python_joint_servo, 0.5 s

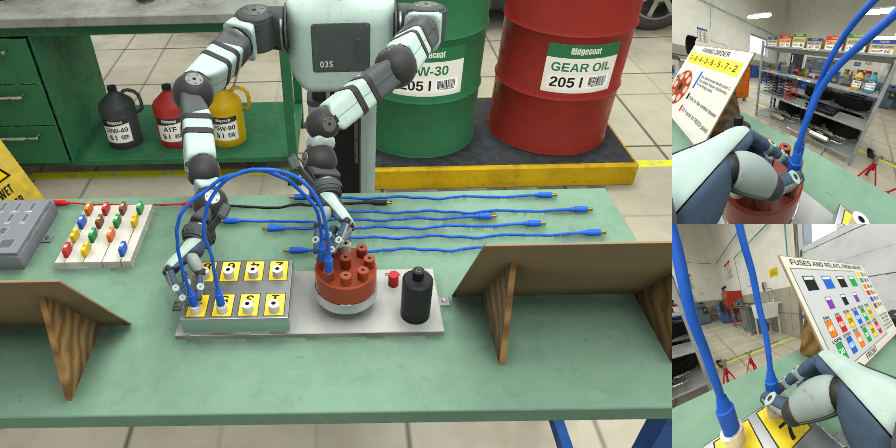R joints 83 29 72 50 12 30 0, 792 -280 77, 75 37 -55, 49 -87 9, 1, tips 22 31 103, 13 50 106, 6 38 53, -8 36 47. L joints 96 -14 61 43 50 38 48, 730 -42 135, 75 -42 -51, -50 -86 -3, 1, tips 16 -31 104, 14 -52 105, 5 -38 52, -9 -37 47. Torso joints 694. Base. Camera 1554 0 856, -78 -1 -63, 0 100 -2
right.servo_j([1.453, 0.500, 1.262, 0.867, 0.216, 0.520, -0.005])
right.gripper.move(0.001)
right.move_thumb(0.022, 0.031, 0.103)
right.move_index(0.013, 0.050, 0.106)
right.move_middle(0.006, 0.038, 0.053)
right.move_ring(-0.008, 0.036, 0.047)
left.servo_j([1.675, -0.247, 1.059, 0.758, 0.880, 0.666, 0.839])
left.gripper.move(0.001)
left.move_thumb(0.016, -0.031, 0.104)
left.move_index(0.014, -0.052, 0.105)
left.move_middle(0.005, -0.038, 0.052)
left.move_ring(-0.009, -0.037, 0.047)
torso.move(0.694)
base.move(0.000, 0.000, 0.000)

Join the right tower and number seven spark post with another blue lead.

right.servo_j([1.469, 0.503, 1.266, 0.871, 0.259, 0.501, -0.004])
right.gripper.move(0.003)
right.move_thumb(0.022, 0.029, 0.103)
right.move_index(0.013, 0.052, 0.106)
left.servo_j([1.681, -0.242, 1.064, 0.770, 0.889, 0.664, 0.844])
left.gripper.move(0.002)
left.move_thumb(0.016, -0.030, 0.104)
left.move_index(0.014, -0.054, 0.106)
left.move_ring(-0.009, -0.036, 0.047)
